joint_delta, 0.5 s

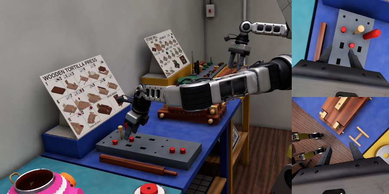R joints 100 24 -88 74 110 -83 -39, 520 -43 233, 0 34 -94, 100 0 0, 56. L joints 77 101 -88 97 75 -58 39, 368 612 100, 35 26 -90, 60 -80 0, 52. Torso joints 418. Base. Camera -711 977 643, 87 -36 -33, -41 -91 -9

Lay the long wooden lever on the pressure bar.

L511489431312625580294500 B500500500
